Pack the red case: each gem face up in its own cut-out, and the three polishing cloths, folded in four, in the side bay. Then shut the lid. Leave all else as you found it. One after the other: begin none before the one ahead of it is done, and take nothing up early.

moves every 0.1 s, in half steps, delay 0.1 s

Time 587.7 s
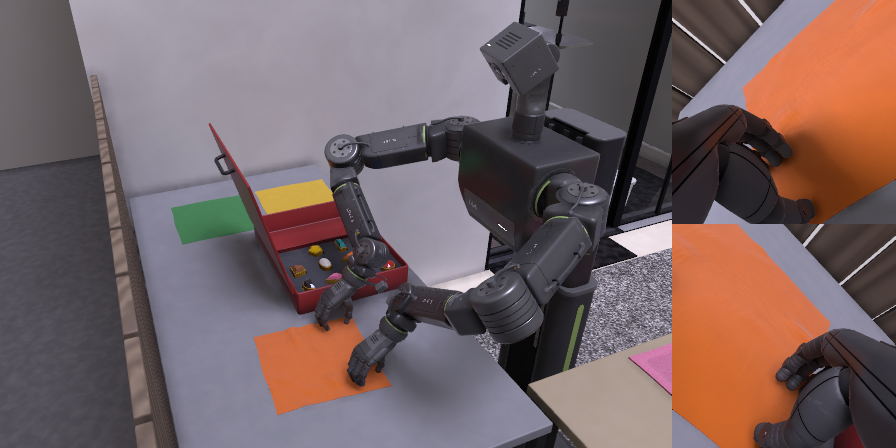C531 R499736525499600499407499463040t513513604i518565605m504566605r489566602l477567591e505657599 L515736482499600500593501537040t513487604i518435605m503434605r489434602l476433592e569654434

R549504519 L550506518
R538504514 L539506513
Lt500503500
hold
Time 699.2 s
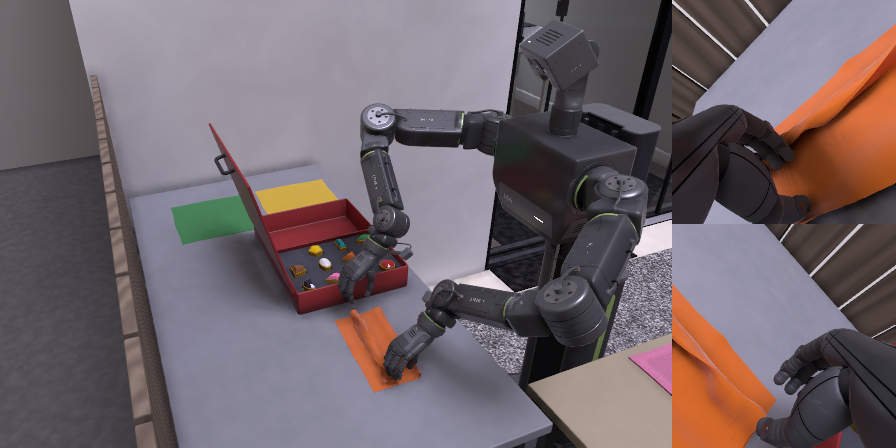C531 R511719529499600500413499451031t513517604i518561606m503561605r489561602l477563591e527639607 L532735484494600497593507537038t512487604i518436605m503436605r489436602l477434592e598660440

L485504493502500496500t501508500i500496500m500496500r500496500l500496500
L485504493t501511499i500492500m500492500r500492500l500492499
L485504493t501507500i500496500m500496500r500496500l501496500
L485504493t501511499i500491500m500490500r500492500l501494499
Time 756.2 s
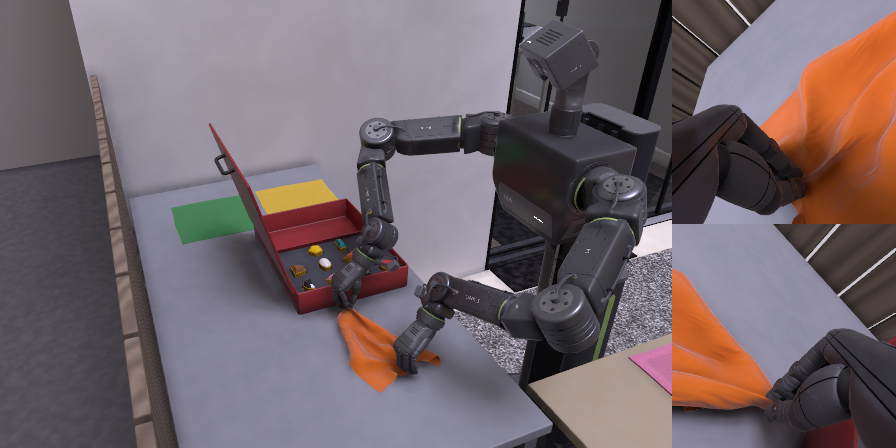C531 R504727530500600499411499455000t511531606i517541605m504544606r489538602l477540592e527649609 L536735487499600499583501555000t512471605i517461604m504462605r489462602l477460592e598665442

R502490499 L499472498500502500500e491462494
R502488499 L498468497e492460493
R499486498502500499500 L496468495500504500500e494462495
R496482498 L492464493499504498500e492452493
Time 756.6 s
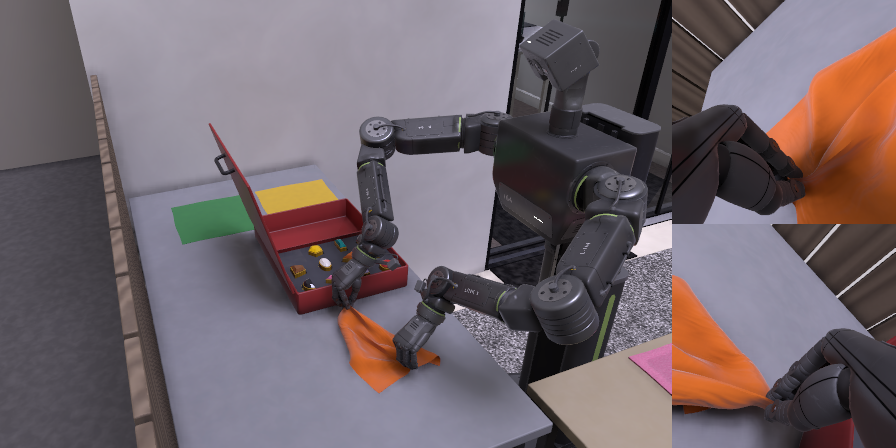C531 R504725530499600499411499455000t511531606i517541605m504544606r489538602l477540592e527648609 L535730486499600499584501555000t512471605i517461604m504462605r489462602l477460592e596659441

R493476498 L488460491499506498500e489442496
R489470496500502500500 L481456487500506500500e492446496
R486464495 L477452485500508500500e498452494
R484460492 L471450481500508500500e502460493
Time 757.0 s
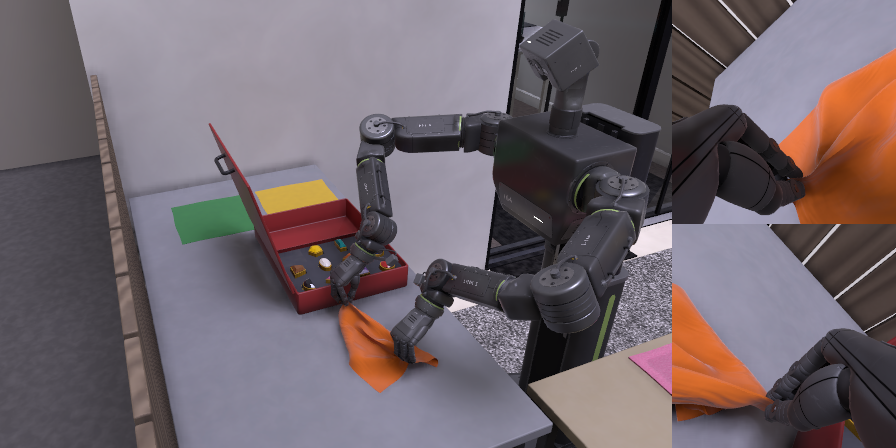C531 R503721529500600500410500456000t511531606i517541605m504544606r489538602l477540592e527645609 L533724485499600499585501552000t512471604i517461604m504462605r489462602l477460592e595651441

R481458491500504500500 L469450481500510500500e506460491
R478456491 L467450479500510500500
R478458491500504500500 L466452481500510500500
R478460491 L466454481500508500500
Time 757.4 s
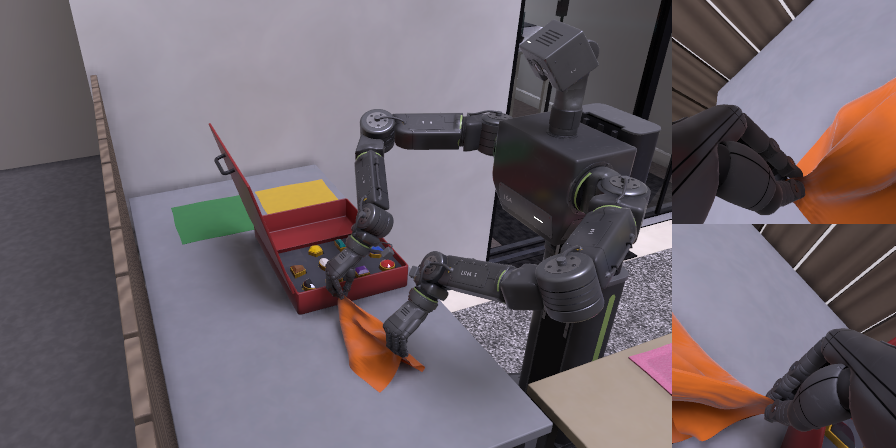C531 R500715528500600500410500457000t511531606i517541605m504544606r489538602l477540592e527642608 L528717482500600499588501548000t512471604i517461604m504462605r489462602l477460592e596646439

R480462493500504500500 L465458479500508500500
R480464493 L466462481500508500500
R478466491 L463462480
R478468491500504500500 L464464482500506500500
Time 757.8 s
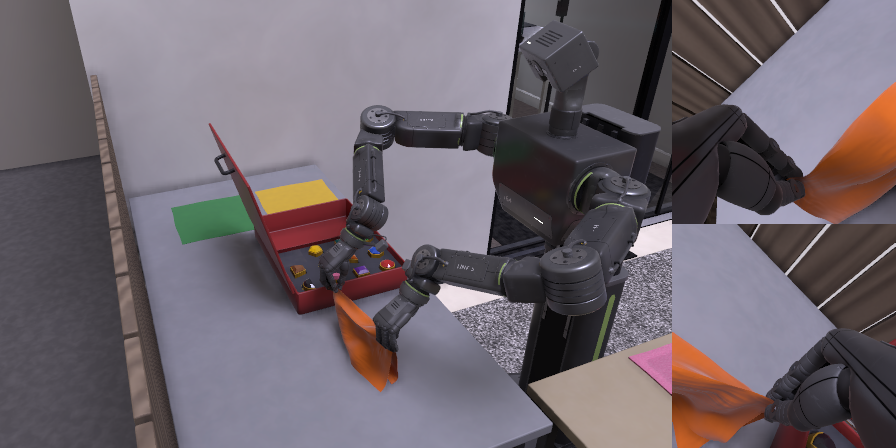C531 R496709527500600500409500459000t511531606i517541605m504544606r489538602l477540592e527639607 L523710479500600499590501544000t512471604i517461604m504462605r489462602l477460592e596642439

R476470491e499482486 L463464480500506503500
R476470488498504501500e501478487 L461466481500506503500
R474468489 L460468480500506503500
R474470489500504503500 L459470481500506500500
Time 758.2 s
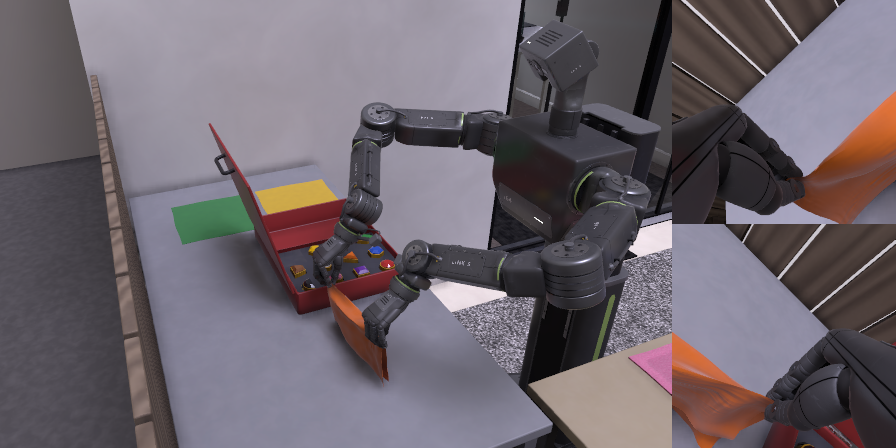C531 R493705525500600500408500460000t511531606i517541605m504544606r489538602l477540592e527637606 L517705476499600499591501542000t512471604i517461604m504462605r489462602l477460592e596640440

R473470487 L457470479500506500500
R473472487501504502500 L456472480500506500500
R473472487500504500500 L457474479
R478480491 L467480485
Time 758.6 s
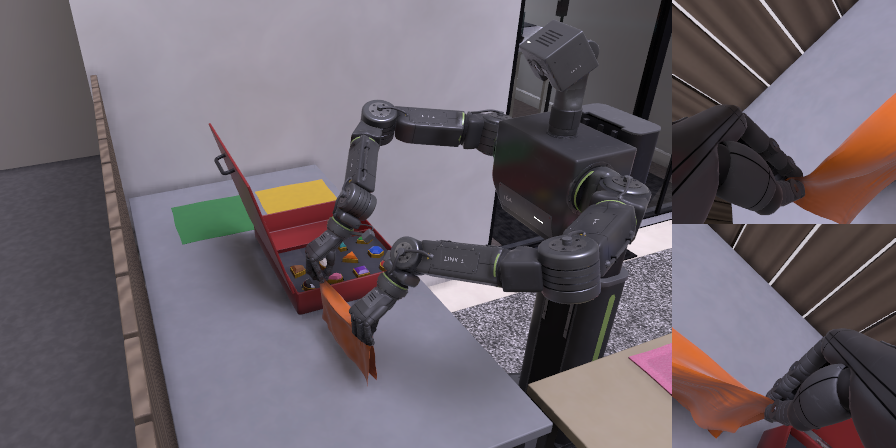C531 R488700523500600500408499462000t511531606i517541605m504544606r489538602l477540592e527635604 L511701473500600499592501539000t512471604i517461604m504462605r489462602l477460592e594639441

hold
R496496498
hold
hold
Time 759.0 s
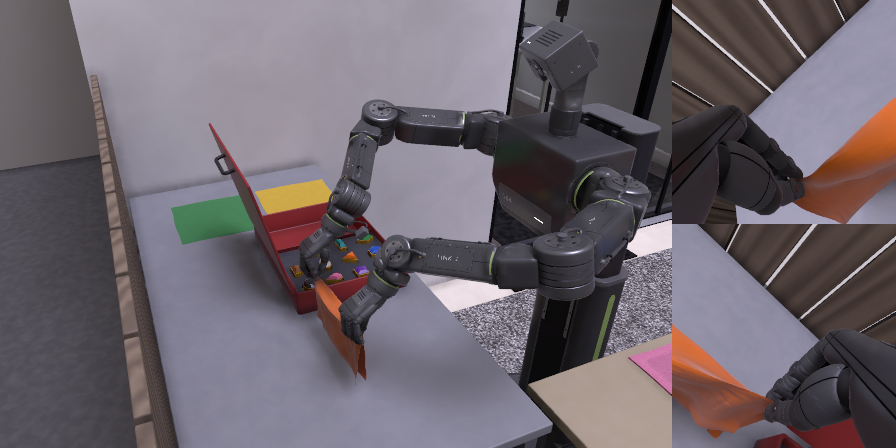C531 R486697522500600500407500463000t511531606i517541605m504544606r489538602l477540592e527634602 L506698471499600499593501538000t512471604i517461604m504462605r489462602l477460592e593638442

hold
L503502500500502500500
hold
hold
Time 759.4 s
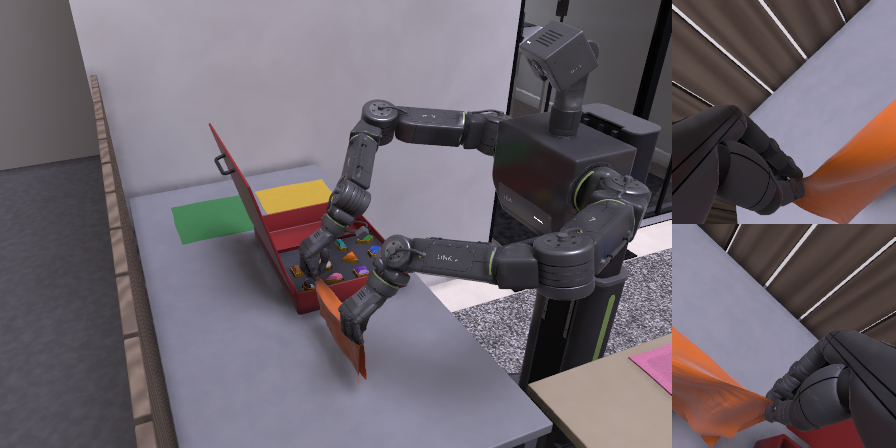C531 R486697522500600500407500463000t511531606i517541605m504544606r489538602l477540592e527634602 L506698471499600499593501538000t512471604i517461604m504462605r489462602l477460592e593638442

hold
hold
hold
hold
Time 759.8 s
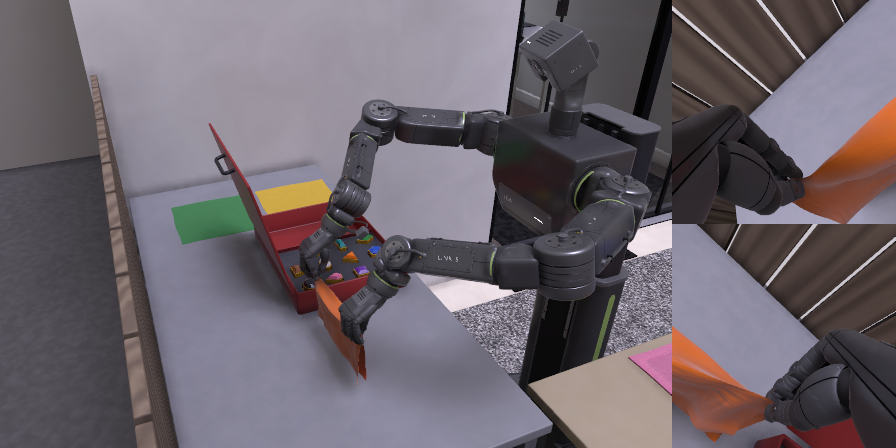C531 R486697522500600500407500463000t511531606i517541605m504544606r489538602l477540592e527634602 L506698471499600499593501537000t512471604i517461604m504462605r489462602l477460592e593638442

hold
hold
hold
hold
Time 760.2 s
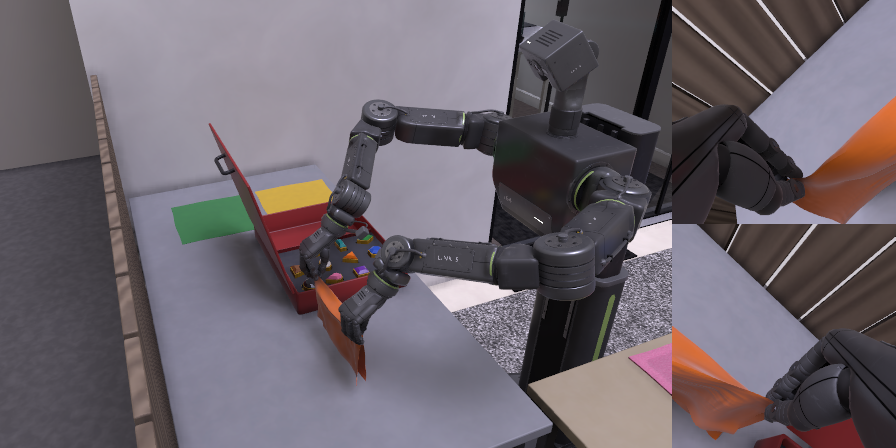C531 R486697522500600500407500463000t511531606i517541605m504544606r489538602l477540592e527634602 L506698471499600499593501537000t512471604i517461604m504462605r489462602l477460592e593638442

hold
hold
hold
hold
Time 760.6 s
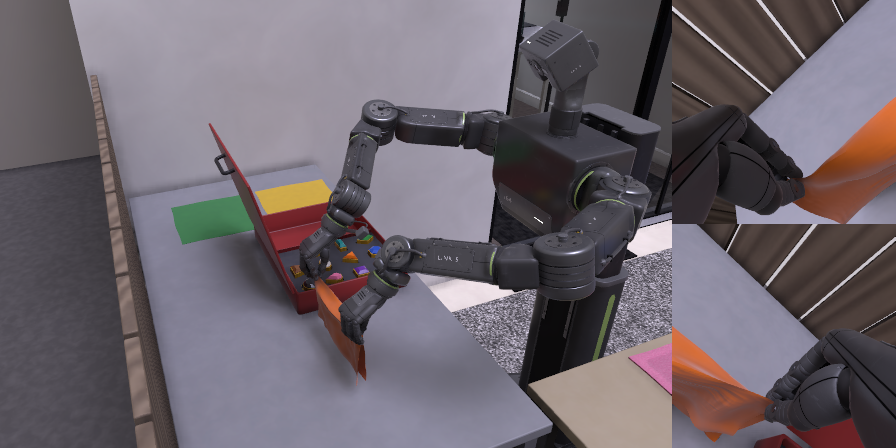C531 R486697522500600500407500463000t511531606i517541605m504544606r489538602l477540592e527634602 L506698471499600499593501537000t512471604i517461604m504462605r489462602l477460592e593638442

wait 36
R501512502 L500510497
R501524502 L502518493
R506534505501500502500 L507530492
R513538508 L516536495501502502500
R524540509 L527540503
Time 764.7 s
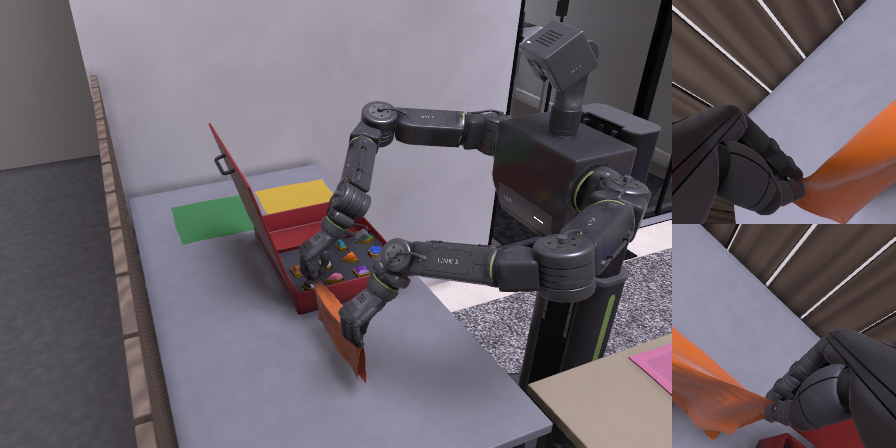C531 R486701522499600500407499463000t511531606i517541605m504544606r489538602l477540592e527636602 L507701470499600499593501537000t512471604i517461604m504462605r489462602l477460592e593640442

R535540514 L534540509
R542538516 L541538515500500500500
R546538518e500512517 L546538518
R548540522e500512517 L550540520
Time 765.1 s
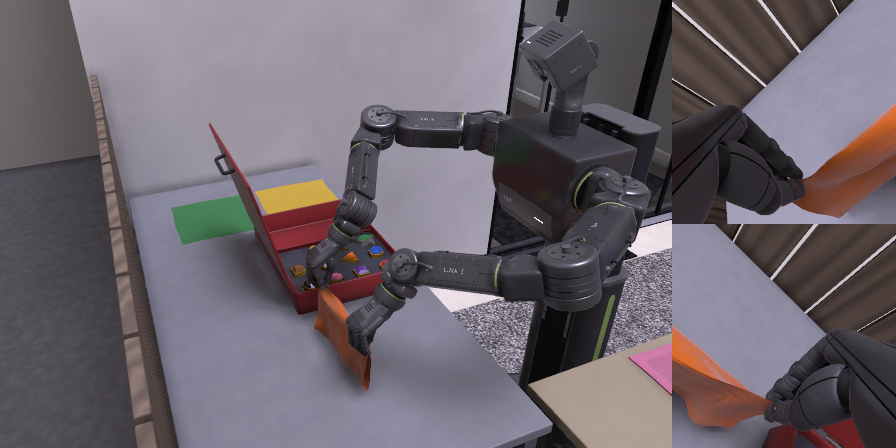C531 R490706524499600500407499463000t511531606i517541605m504544606r489538602l477540592e527639604 L511707471499600500593501536000t512471604i517461604m504462605r489462602l477460592e596643440

R553542521e501512514 L553540521
R553544521 L553544521
R553548521 L555548521
R553548521 L553548521
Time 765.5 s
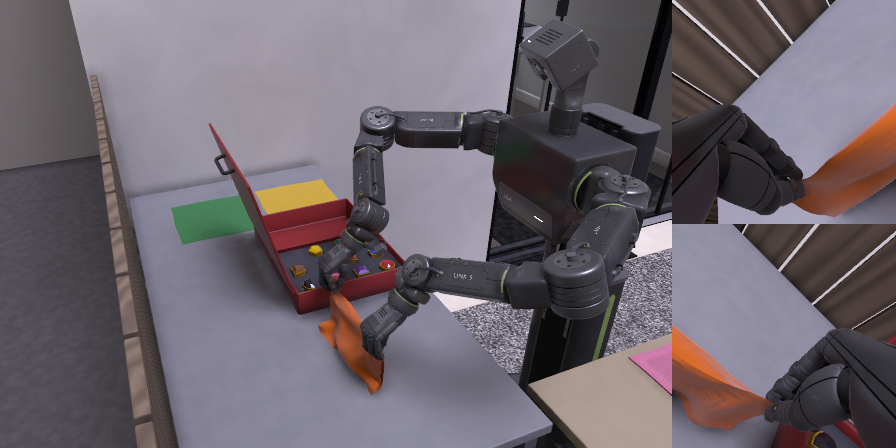C531 R498713527499600500407499463000t511531606i517541605m504544606r489538602l477540592e527641606 L519713474499600500593501537000t512471604i517461604m504462605r489462602l477460592e599646438

R554550522 L553550521
R554550522 L553550521e514520492
R554550522 L554550522
R554548522 L555548521
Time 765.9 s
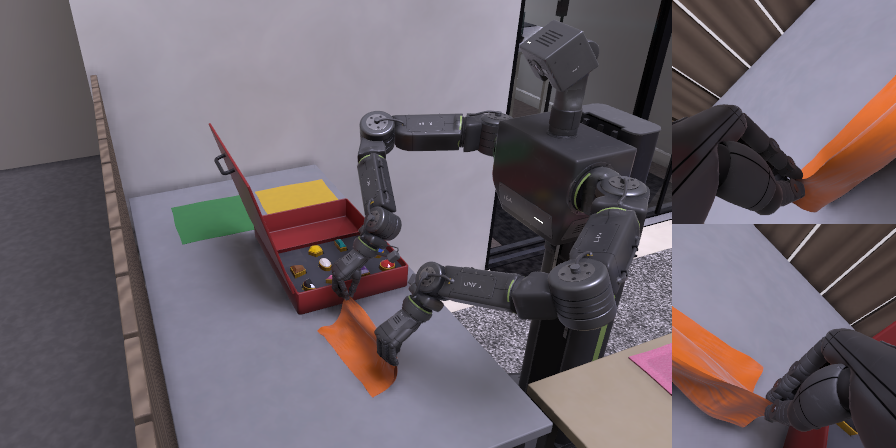C531 R506720530499600500407499463000t511531606i517541605m504544606r489538602l477540592e527646609 L527720477499600500593501537000t512471604i517461604m504462605r489462602l477460592e601650436

R554546522e503524510 L553546521
R553542521e503524508 L554544520
R554540520e502518506 L553538521
R553534521 L554534522
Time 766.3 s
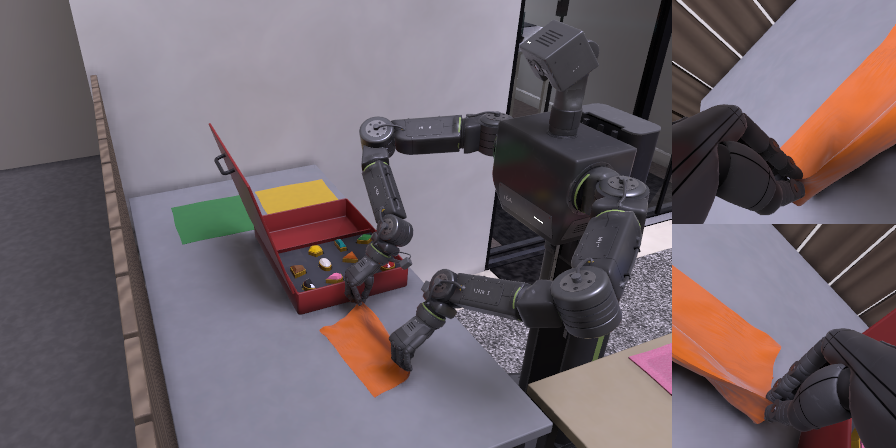C531 R514727533499600500407499463000t511531606i517541605m504544606r489538602l477540592e528650610 L535727480499600500593501537000t512471604i517461604m504462605r489462602l477460592e603654436

R554530522 L554528522
R553524521 L553524521
R550518520 L549520519
R543516518 L545518517
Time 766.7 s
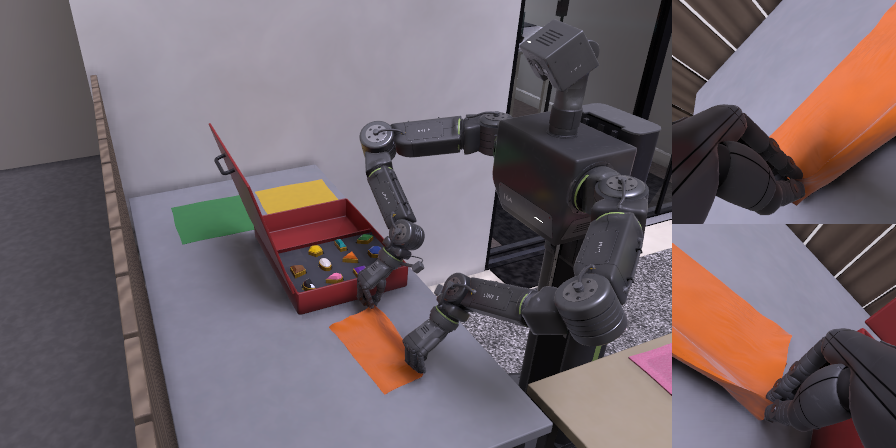C531 R522731536499600500407499463000t511531606i517541605m504544606r489538602l477540592e528653611 L543731483499600500593501537000t512471604i517461604m504462605r489462602l477460592e605657435

R536514516 L536514516
R526512511 L526510511
L515506507
R507504502
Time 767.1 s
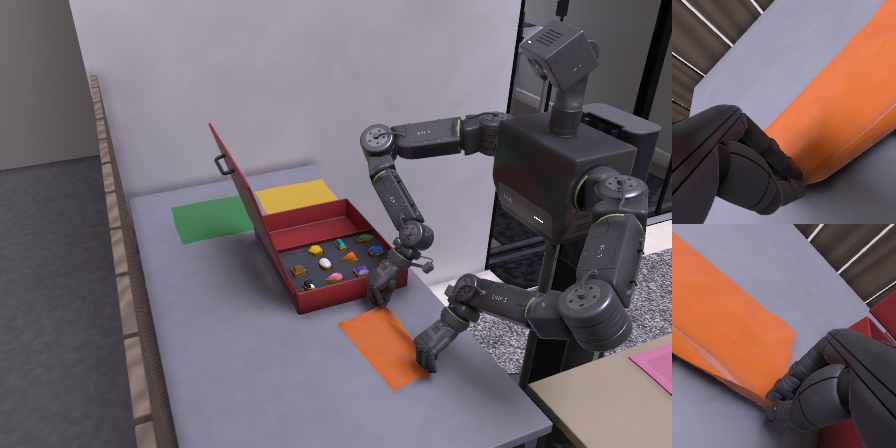C531 R526733538499600500407499463000t511531606i517541605m504544606r489538602l477540592e529655612 L548733485499600500593501537000t512471604i517461604m504462605r489462602l477460592e607659435

hold
hold
hold
R503486500 L502486499
R503468500e496474505 L503470498e502476493
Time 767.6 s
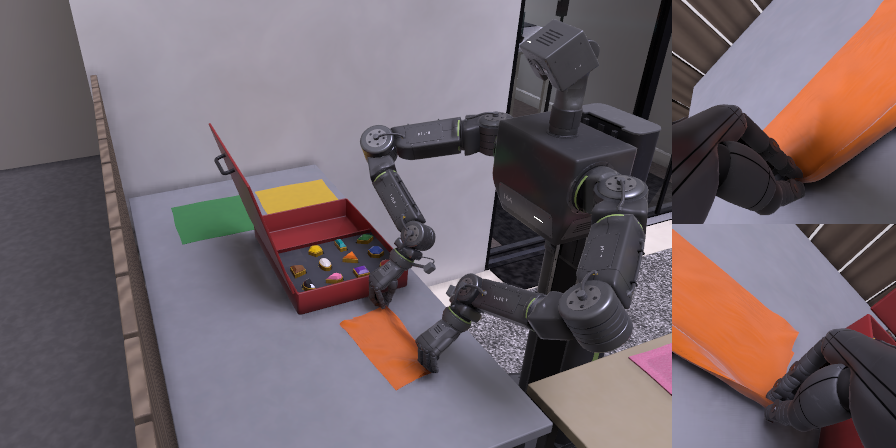C531 R527733539499600500407499463000t511531606i517541605m504544606r489538602l477540592e529655612 L548733486499600500593501537000t512471604i517461604m504462605r489462602l477460592e607659435

R504448502e496460511 L506448501
R510434503e497456512 L510434503
R514424505e497450517 L514424505
R518418507e497436512 L518416507
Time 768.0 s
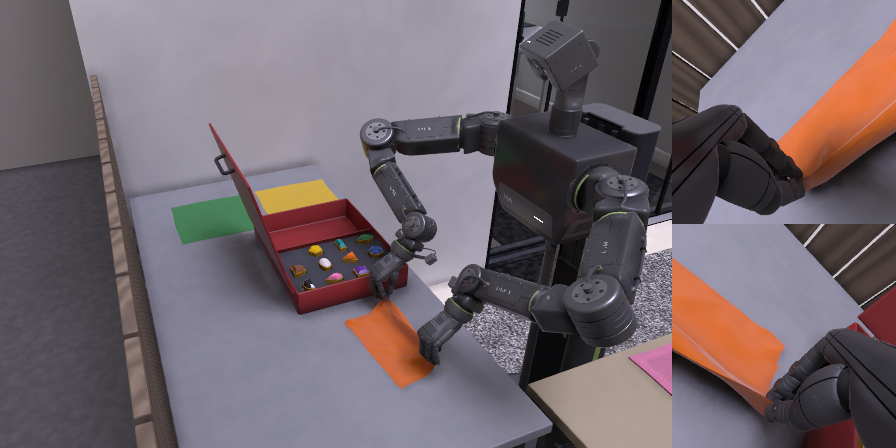C531 R528724539499600500407499463000t511531606i517541605m504544606r489538602l477540592e528649614 L549724486499600500593501537000t512471604i517461604m504462605r489462602l477460592e608654433

R519414509e500424507 L520412507e509436488
R522412509e501414504 L522412509e500422493
R522416509e505420506 L522416509e499424496
R522422509e507432510 L522424509e505436494
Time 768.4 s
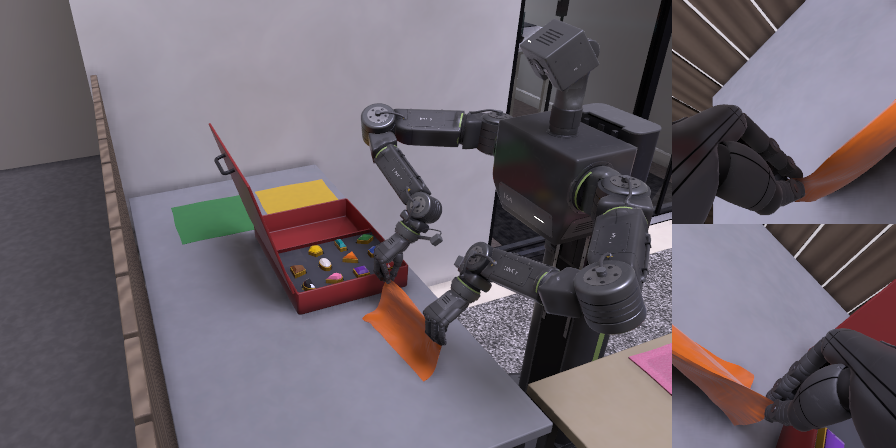C531 R531710540499600500407499463000t511531606i517541605m504544606r489538602l477540592e528638615 L552711487499600500593501537000t512471604i517461604m504462605r489462602l477460592e609644432

R519436509e507448512 L518436507
R515448507e507460510 L514448505
R511466504 L510464503
R504478502 L505478504
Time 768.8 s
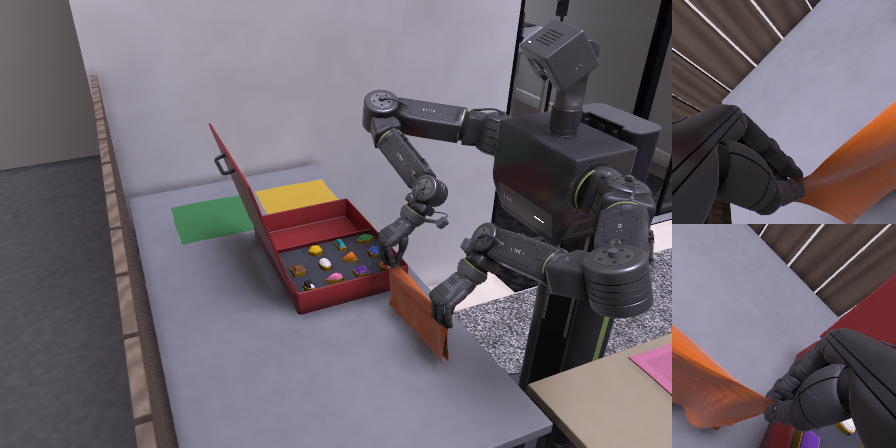C531 R533701541499600500407499463000t511531606i517541605m504544606r489538602l477540592e529631616 L554701488499600500593501537000t512471604i517461604m504462605r489462602l477460592e610638431

R503488500 L504490502
R501496502
R500506500 L499506498
R496516498 L496514498
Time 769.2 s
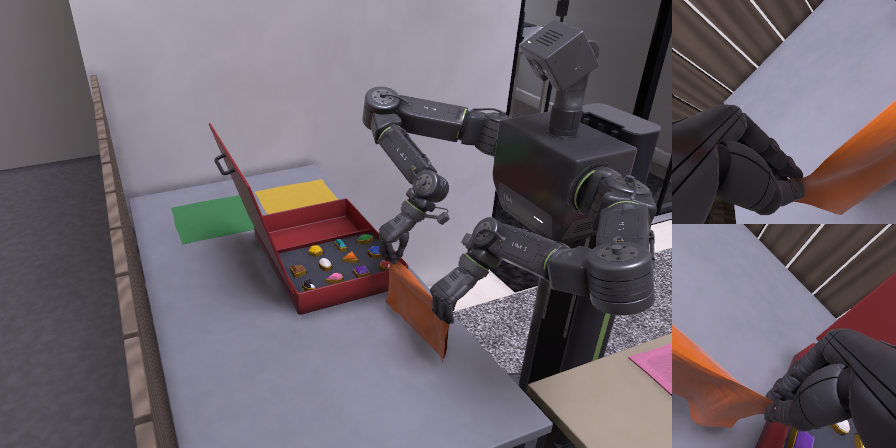C531 R533700541499600500407499463000t511531606i517541605m504544606r489538602l477540592e530630616 L554700488499600500593501537000t512471604i517461604m504462605r489462602l477460592e611637431

R489526496 L489526496
R481532491 L482532493
R473536490 L473538490
R466538488 L465538486
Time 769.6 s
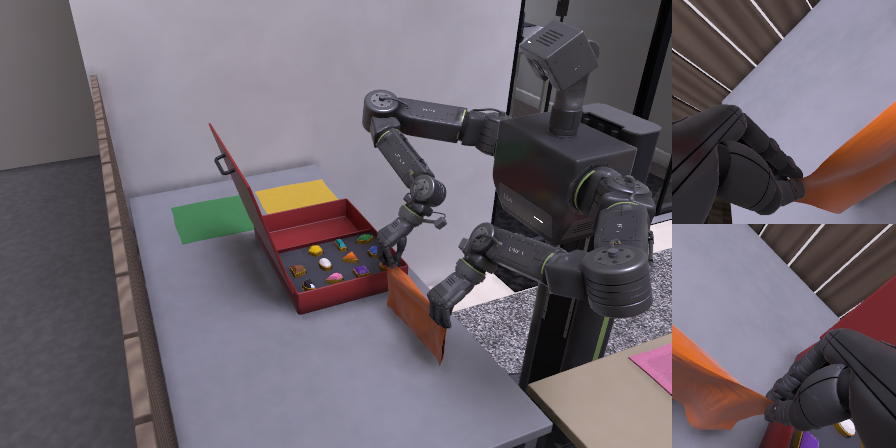C531 R531704540499600500407499463000t511531606i517541605m504544606r489538602l477540592e529633615 L552704487499600500593501537000t512471604i517461604m504462605r489462602l477460592e609639431

R459538485 L461538484
R455540483e495514486 L457540482
R453540483 L454540482
R451542481 L451542481
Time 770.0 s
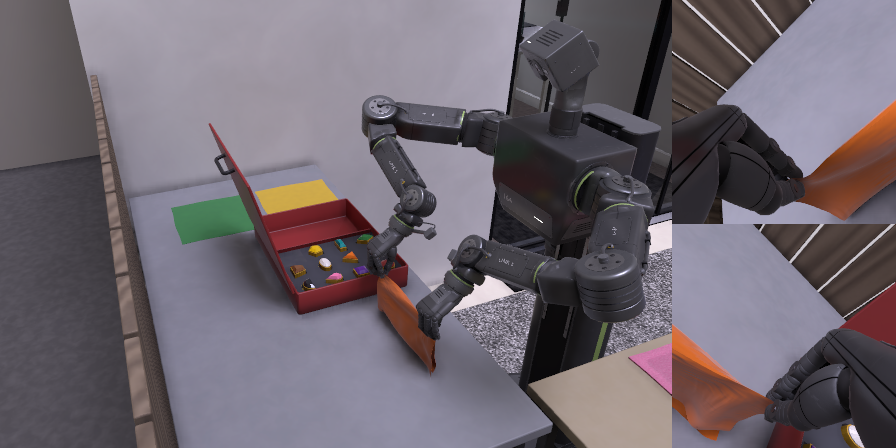C531 R525709538499600500407500463000t511531606i517541605m504544606r489538602l477540592e528635614 L546709484500600500593501537000t512471604i517461604m504462605r489462602l477460592e608642432

R451544481 L450544480e478512511
R450546480 L450544480
R450548480 L450546480
R449548481 L450548480
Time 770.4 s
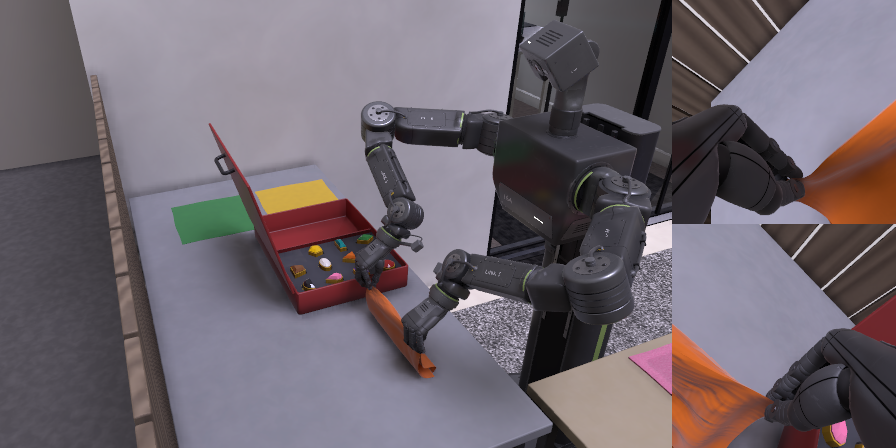C531 R516717534499600500407500463000t511531606i517541605m504544606r489538602l477540592e527640610 L537717481500600500593500537000t512471604i517461604m504462605r489462602l477460592e604645434

R450548482e495522476 L449548481
R450546482e497522472 L450548480e481516511
R451544481e497520472 L451544481e483512510
R450542480e498522474 L450542480
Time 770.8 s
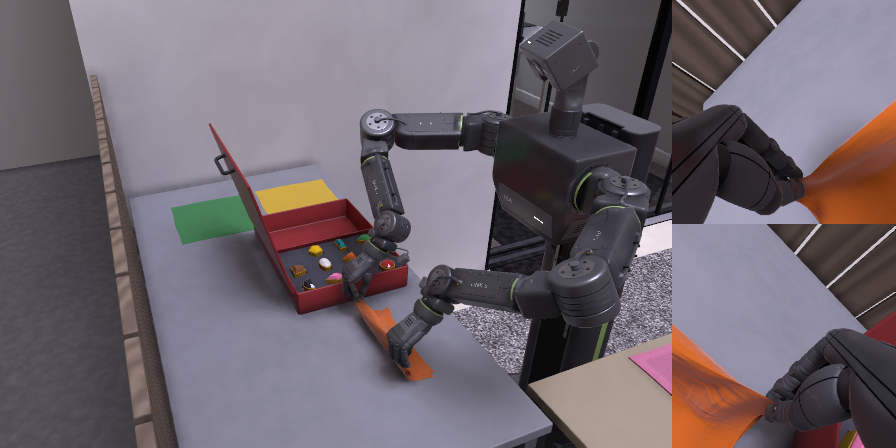C531 R508724531500600500407500463000t511531606i517541605m504544606r489538602l477540592e527643606 L530724478500600500593500536000t512471604i517461604m504462605r489462602l477460592e600648437

R450538480e499522471 L450538482
R450534480e499520476 L449534481
R451528481e500518473 L451530481
R454526482e501516477 L454526482
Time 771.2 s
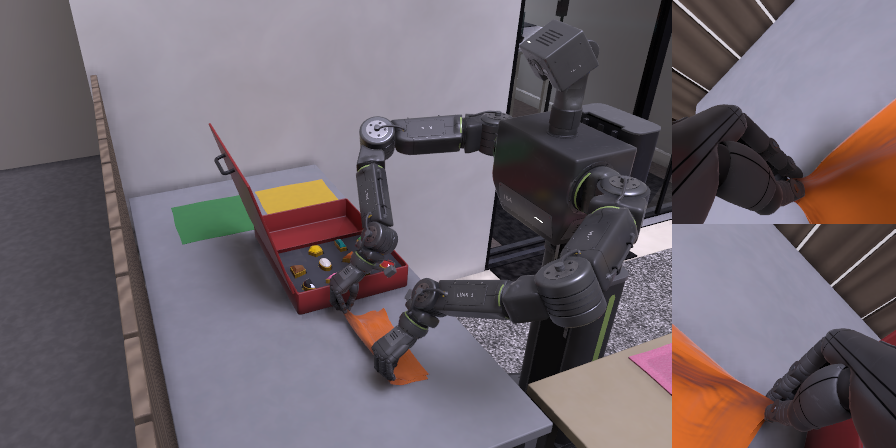C531 R501729528500600500407500463000t511531606i517541605m504544606r489538602l477540592e527646603 L523729475500600500593500537000t512471604i517461604m504462605r489462602l477460592e596650439

R458520484e501514477 L458520484
R462516486e501514477 L465516486
R472514489e501510482 L470514490
R478512491e501510484 L478512491
